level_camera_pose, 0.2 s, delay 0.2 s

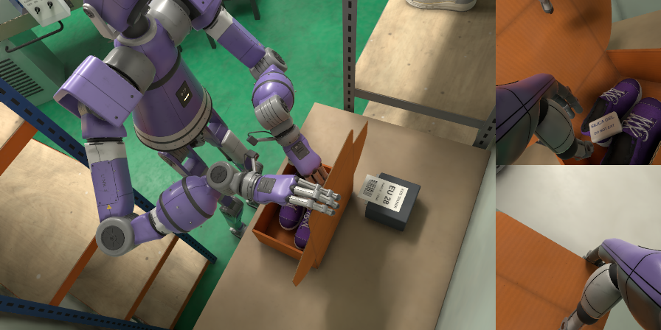R -15 738 303, 79 53 -31, 47 -84 -26, 96, tips 16 -12 123, 21 106 124, 4 106 125, -12 107 122. L -45 921 454, 10 99 -2, -55 8 83, 46, tips 15 -16 124, 21 -77 125, 4 -77 125, -12 -78 122. Base. Camera 1063, -20 85 48, 97 23 0
R496684326579553469547416474096t500500500i500500500m500500500r500500500 L489730364510599498445508583046t500500500i500500500m500500500r500500500 B500500500

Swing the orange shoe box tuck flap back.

R488690330587535464530406483096t500501500i500499500m500500501r500499500 L497716379517597481424525560047r500501500
